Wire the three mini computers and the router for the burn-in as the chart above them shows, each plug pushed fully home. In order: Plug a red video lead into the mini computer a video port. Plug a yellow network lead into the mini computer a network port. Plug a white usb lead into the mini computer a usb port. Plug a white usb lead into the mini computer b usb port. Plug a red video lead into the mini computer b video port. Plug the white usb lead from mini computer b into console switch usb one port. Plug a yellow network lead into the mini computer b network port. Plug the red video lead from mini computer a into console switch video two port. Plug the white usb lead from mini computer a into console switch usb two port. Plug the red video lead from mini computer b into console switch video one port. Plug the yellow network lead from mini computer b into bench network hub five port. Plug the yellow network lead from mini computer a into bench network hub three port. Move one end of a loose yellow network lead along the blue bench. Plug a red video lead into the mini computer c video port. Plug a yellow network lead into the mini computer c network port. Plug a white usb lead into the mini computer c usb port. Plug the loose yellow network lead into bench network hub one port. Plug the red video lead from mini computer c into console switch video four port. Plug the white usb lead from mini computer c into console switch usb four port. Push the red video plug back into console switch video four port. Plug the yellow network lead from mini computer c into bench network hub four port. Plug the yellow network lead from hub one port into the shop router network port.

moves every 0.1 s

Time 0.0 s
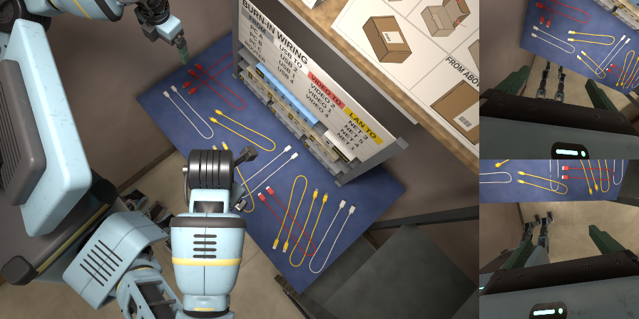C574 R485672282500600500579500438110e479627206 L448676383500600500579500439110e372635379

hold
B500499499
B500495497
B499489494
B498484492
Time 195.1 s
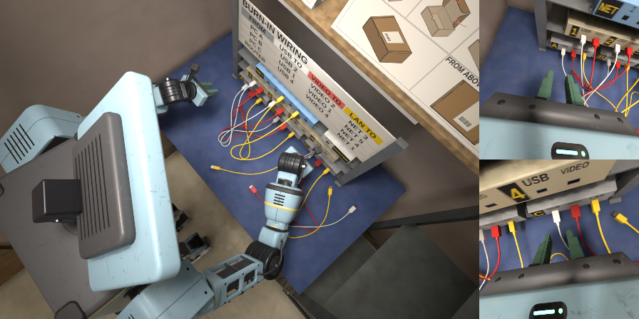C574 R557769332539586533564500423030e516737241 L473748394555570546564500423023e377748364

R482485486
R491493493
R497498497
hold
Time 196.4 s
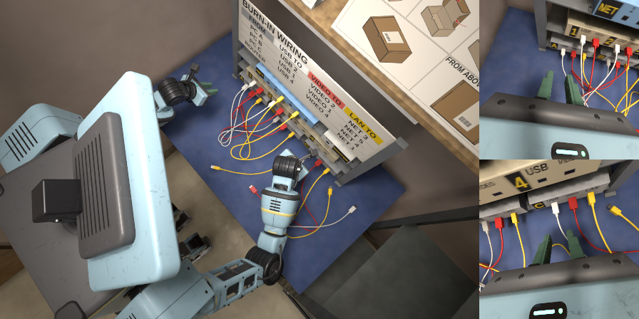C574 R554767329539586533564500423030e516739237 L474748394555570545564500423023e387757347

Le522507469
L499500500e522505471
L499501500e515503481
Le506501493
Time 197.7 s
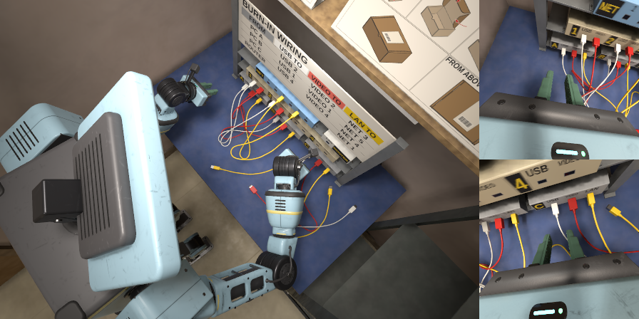C574 R554767329539586533564500423030e525729234 L473748394555570546564500423023e395760335

R501499500e516476496
R501499500500500500500e515476497
Re514475498
Re513475499
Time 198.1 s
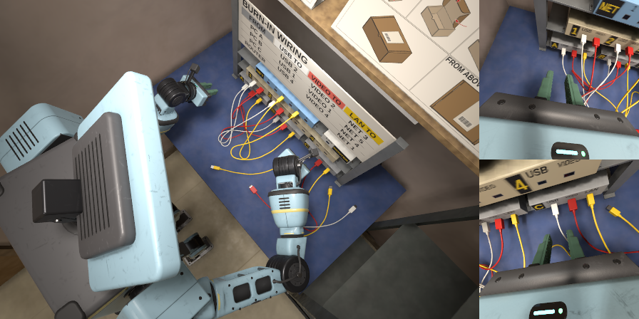C574 R554767329539586533564500423030e531719233 L473748394555570546564500423023e395760335

R500499500e512474501
Re510474502
Re509474503
R501499500e508474504
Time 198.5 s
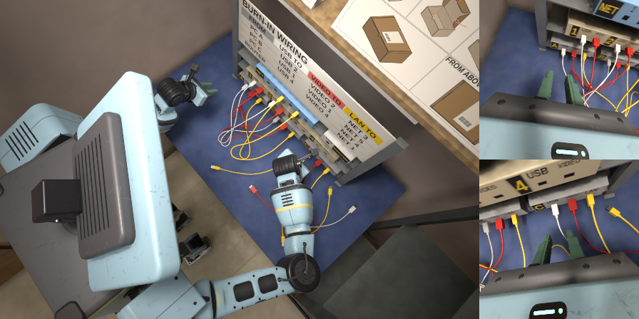C574 R554766329539586533564500423030e536708234 L473748394555570546564500423023e395760335

Re507475505
R500498501501500500500e506474506
Re503481505
R500500500
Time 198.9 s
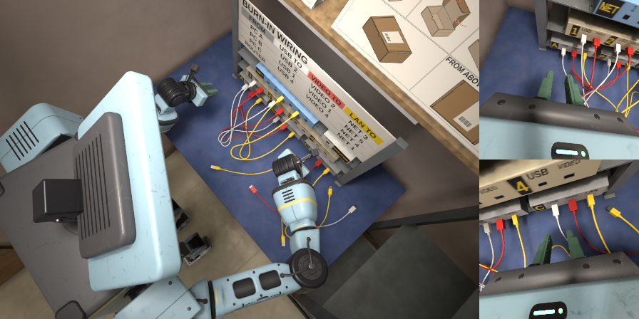C574 R554767329539586533564500423030e538698236 L473748394555570546564500423023e395760335

hold
hold
hold
hold
B500502500
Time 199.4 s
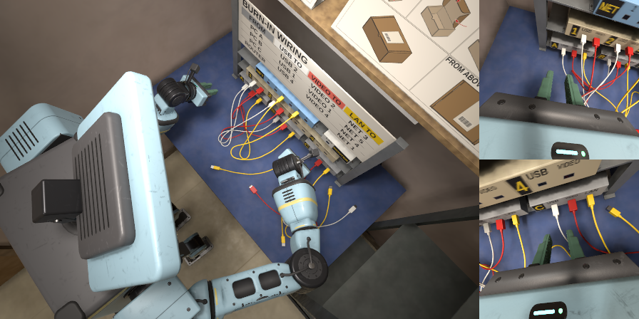C574 R554767329539586533564500423030e538697236 L473748394555570546564500423023e395760335

B500508500
B499515500
B499522500
B500528500
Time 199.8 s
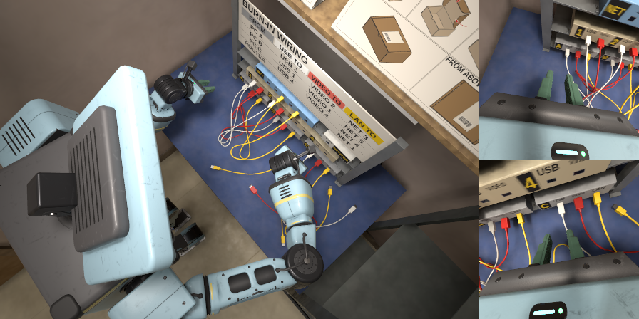C574 R550767333539586533564500423030e534697240 L470748398555570546564500423023e392760339

B500532500
R500500501 B499533500
B499533500
B499532500
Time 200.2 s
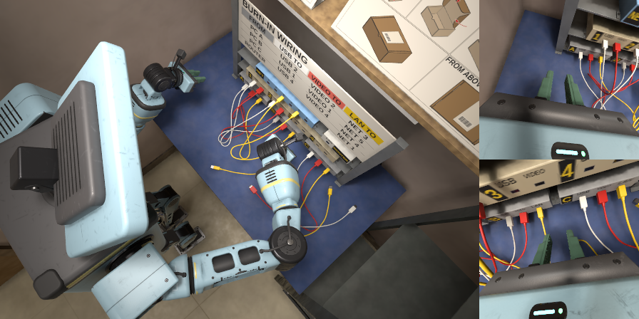C574 R541767344539586533564500423030e525697251 L460748409555570546564500423023e382760350

B500530500
B500526500
B500520500
B499512500
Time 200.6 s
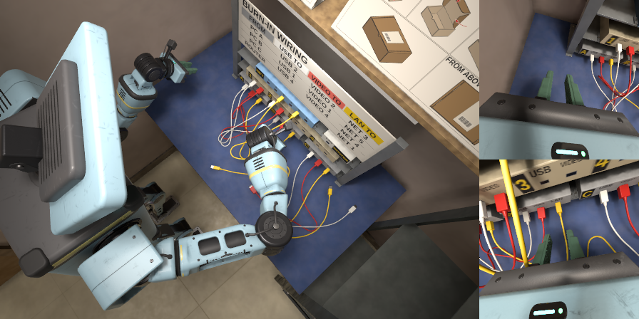C574 R533767353539586533564500423030e517697260 L453748418555570545564500423023e375760358

B499505500
hold
hold
hold
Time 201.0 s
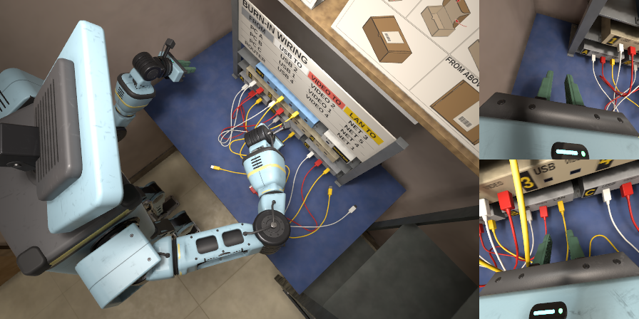C574 R532767353539586533564500423030e516697260 L452748418555570546564500423023e374760359

hold
hold
hold
hold
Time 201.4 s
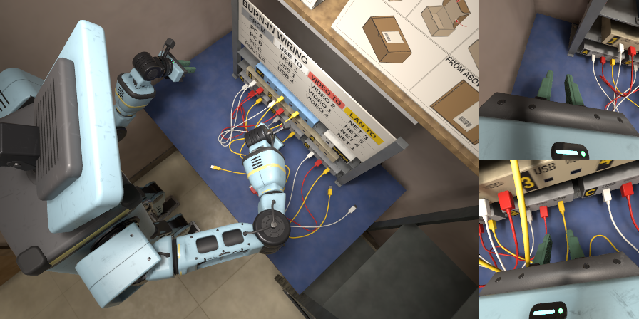C574 R532767353539586533564500423030e516697260 L452748418555570546564500423023e374760359

R500486496500502500500
R501473490500506500500
R504469476501518499500
R505476462500529499500
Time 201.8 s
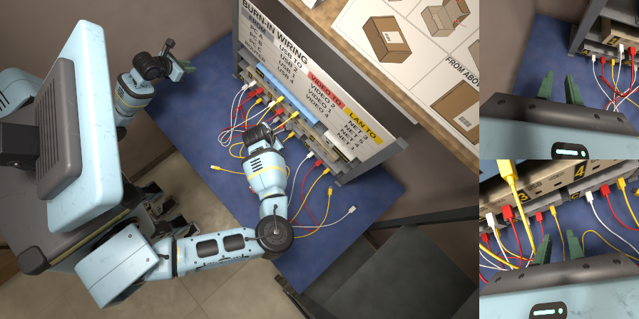C574 R533757346545585526549501413030e518694257 L452748418555570546564500423023e374760359

R506485453500534498500e503493484
R505493449500535498500e502496484
R504500447500535498500e502501484
R504505446499535498500
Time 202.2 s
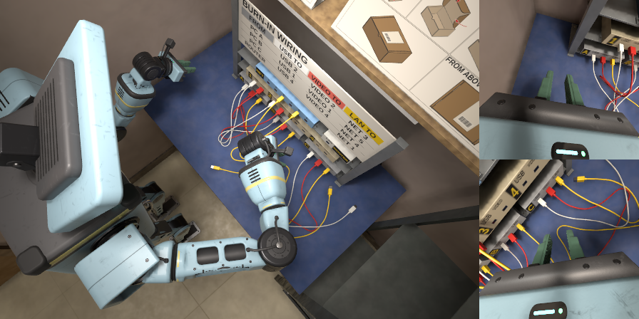C574 R536754324554584501501501400030e519692249 L452748418555570546564500423023e374760359

R504509444499536498500
R503510444499536498500
R502514443498535498500
R502516443498535498500e497508481
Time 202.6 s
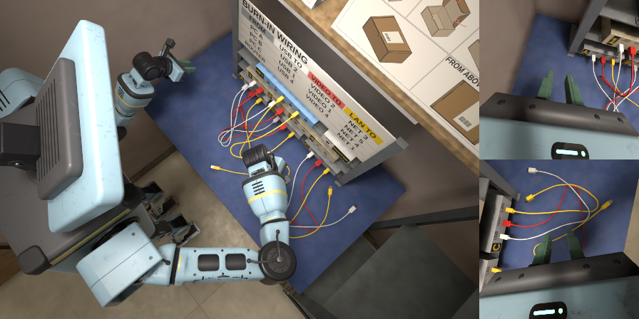C574 R537759300549582472451500413030e518697241 L452748418555570546564500423023e374760359

R502518443498536498500e497507480
R501519445498535498500e496508479
R499523445497535499500e495511478
R499523446498535499500e495509478
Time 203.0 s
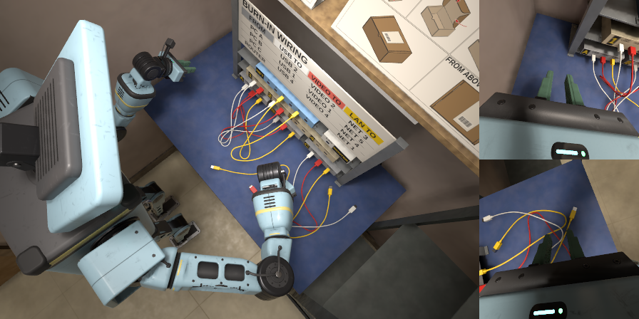C574 R538768276530580448413500450030e517700232 L452748418555570546564500423023e374760359

R499528447498535499500
R499531450498532499500
R500529463498521500500
R500524477499510500500
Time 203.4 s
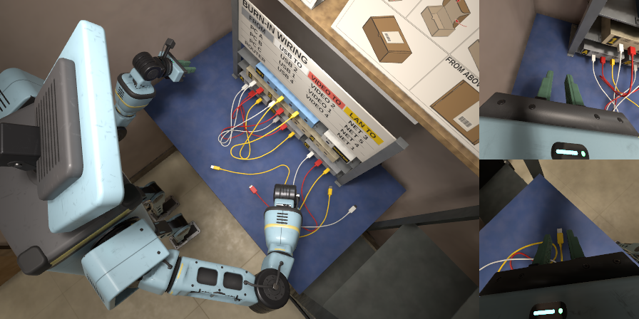C574 R538780258508579439401499487030e514705224 L452748418555570546564500423023e374760359

R500514490
R500505497
hold
hold
R501507506503497500491
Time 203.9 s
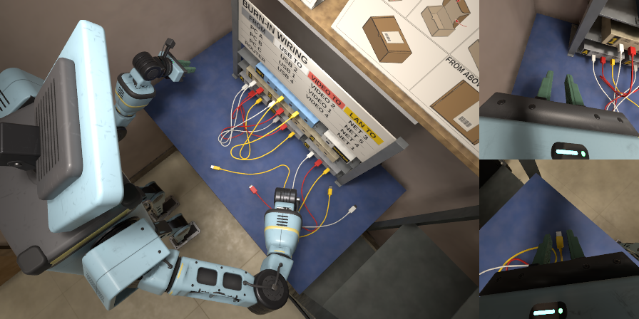C574 R538783256507579439401500488030e514706223 L452748418555570546564500423023e374760359

R502513511506495500500
R501510508506495501500
hold
R500499499501499500500
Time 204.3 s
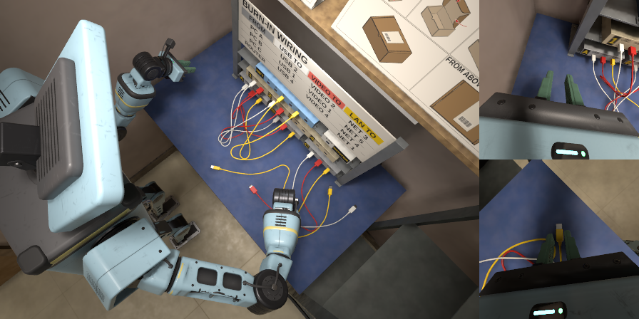C574 R538786259510583445402500482021e513707223 L452748418555570546564500423023e374760359

hold
hold
hold
R501502500
R501504500
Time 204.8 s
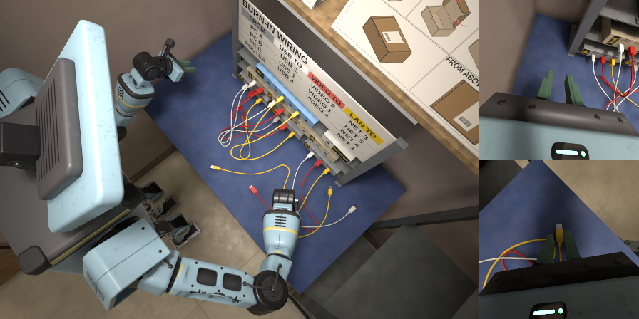C574 R538786259510583445402500482021e513707222 L452748418555570546564500423023e374760359

R500505500
R499506500
R500505500
hold
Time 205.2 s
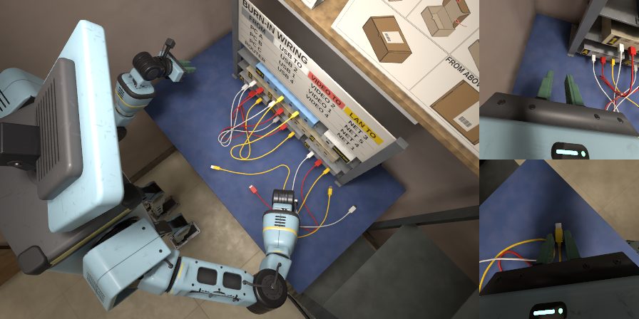C574 R538789259510583445402500482021e513708223 L452748418555570546564500423023e374760359

hold
hold
R500500500500500500497
hold
R500500500500500500497
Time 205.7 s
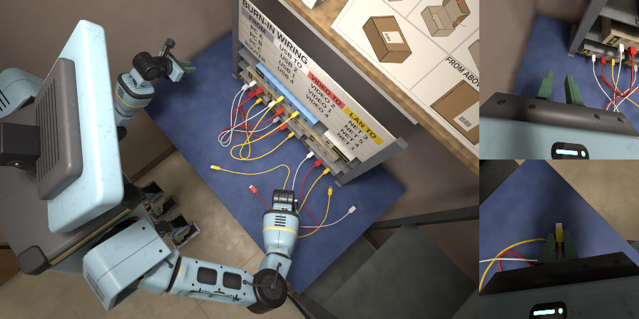C574 R538789259510583445402500482018e513708223 L452748418555570546564500423023e374760359

hold
R500500500500500500497
hold
hold
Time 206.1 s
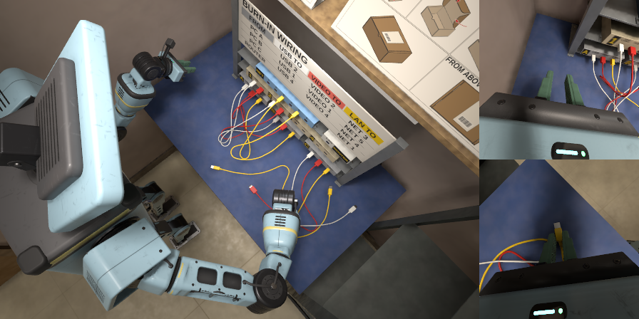C574 R538789259510583445402500482014e513708223 L452748418555570546564500423023e374760359

hold
R498488506500497500493
R496475515500493500493e504489503
R494467530500484500494
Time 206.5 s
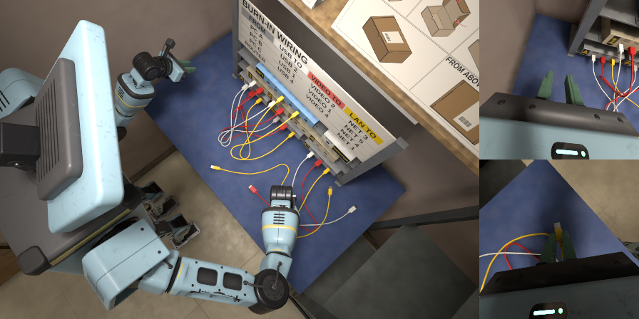C574 R537782264515583446403500474013e514706223 L452748418555570546564500423023e374760359

R492465541499476500500
R490466549498473500500
R490468553499473500500
R489471554499473500500e507490533
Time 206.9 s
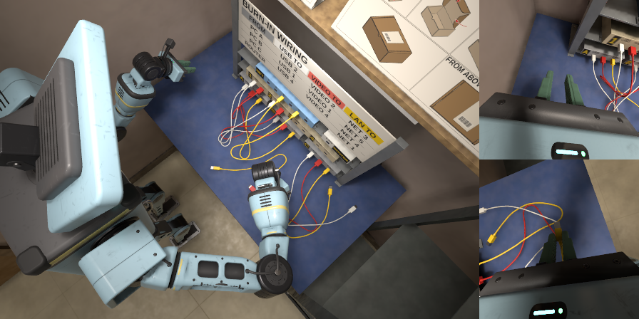C574 R534769282533582453418500443013e516702233 L452748418555570546564500423023e374760359

R489472555499473500500
R489473556499473500500
R489474557500473500500
R488476558500473499500e500487536
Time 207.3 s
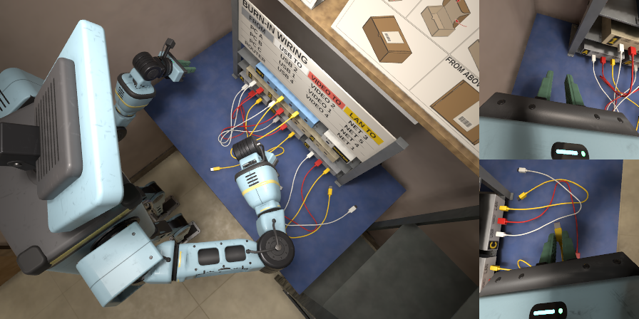C574 R528756309551581472451500413013e518698248 L452748418555570546564500423023e374760359

R488477559500473499500e499485537
R488478559500473499500e497486535
R487479560501473500500e495488533
R487479560501473500500e493487532
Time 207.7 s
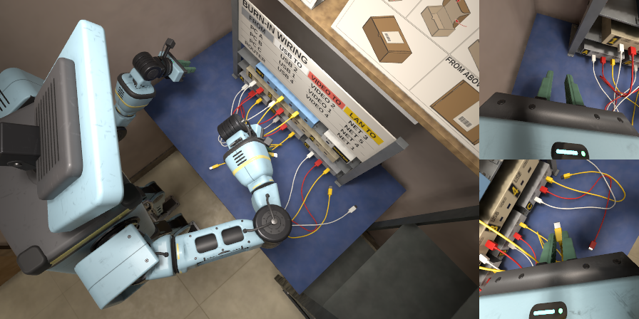C574 R522746334559581494490500401013e517692263 L452748418555570546564500423023e374760359

R488480560501473499500e492487531
R488482561501473499500e491488530
R488483562501473499500e490489529
R488485563501473499500e488491528
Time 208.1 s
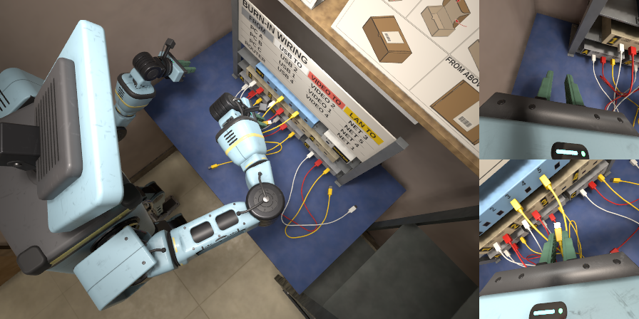C574 R516739360558579517529500404013e513687277 L452748418555570546564500423023e374760359

R488487563501473500500e487493527
R490491564501472500500e485496527
R493496561501474500500e484500527
R499504547502484500500e484504524
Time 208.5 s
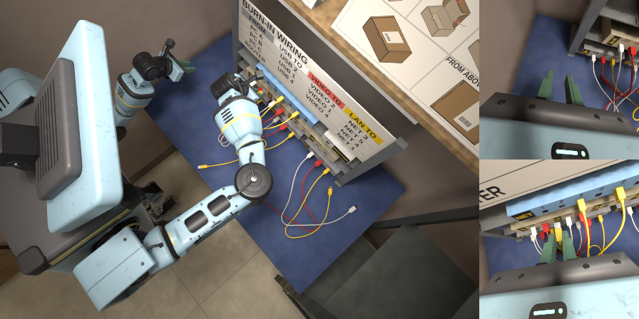C574 R512735386548579538562499422013e506685289 L452748418555570546564500423023e374760359

R504511531
R504509515501499500500
hold
hold
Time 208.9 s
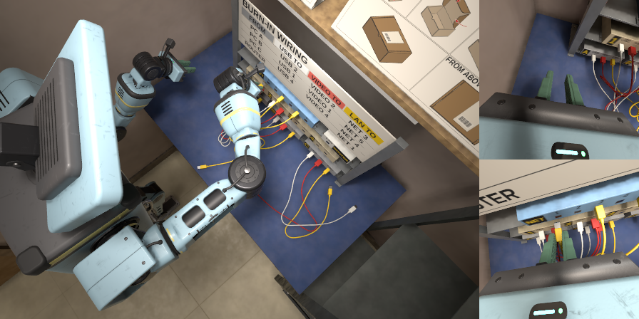C574 R513738392547579540564500423013e502687294 L452748418555570546564500423023e374759359

hold
hold
hold
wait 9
R501500500
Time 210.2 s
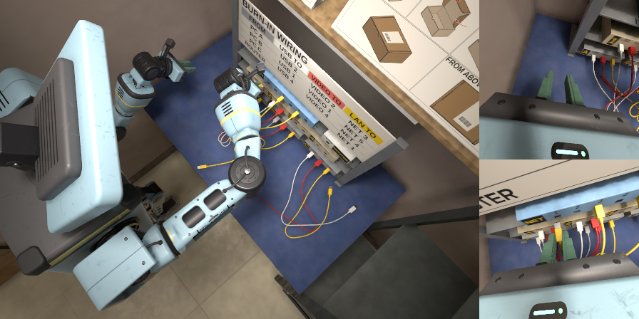C574 R513738392547579540564500423013e502687294 L452748418555570546564500423023e374759359

R503501500499500500500
R505502501498499500500
R505502501
R504501501
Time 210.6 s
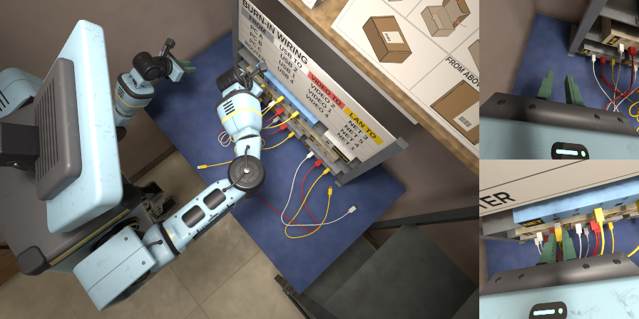C574 R515739392547580539565499424013e501687295 L452748418555570546564500423023e374759359

R504500502
R503500503
R503500503
R504500503
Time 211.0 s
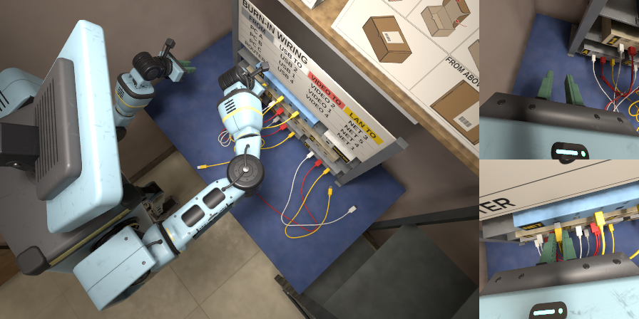C574 R517739394547580538565499424013e501687295 L452748418555570546564500423023e374759359

R504500503
R504500503
R505500504
R507501504
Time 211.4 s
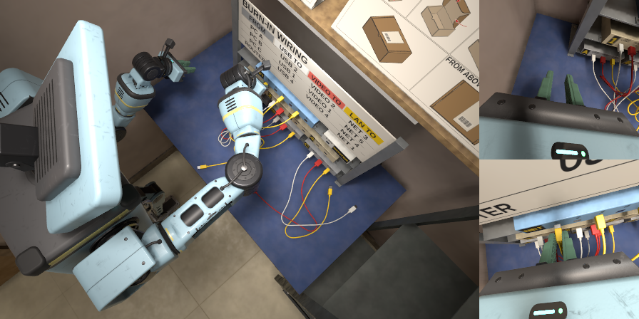C574 R518739395546580538565499424013e500688297 L452748418555570546564500423023e374759359

R507501505
R508501505
R509501506
R501501501500500500500
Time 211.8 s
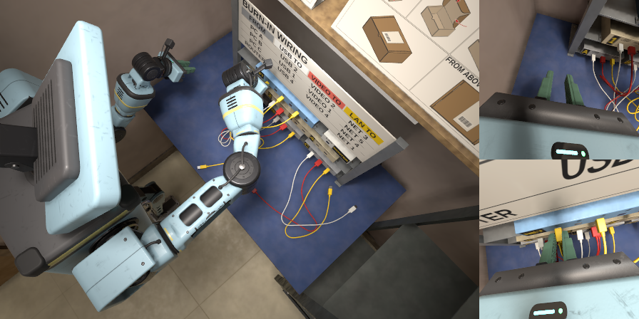C574 R519739396546580538565499424013e499688298 L451748418555570546564500423023e374759359

R499501499
R499501499500500500500
R499501499
hold
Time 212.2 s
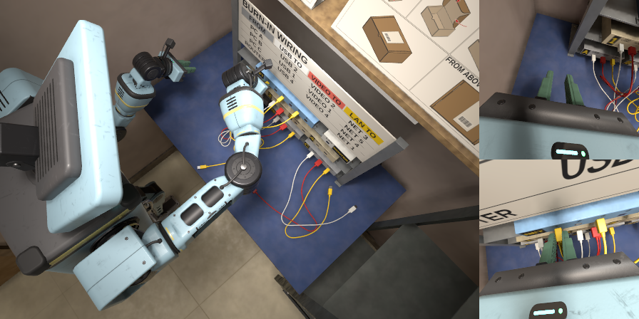C574 R519739396547580539565499424013e499688297 L452748418555570546564500423023e374759359

hold
R502501500500500500500
R505501501
R505501502
R505501502500501500500
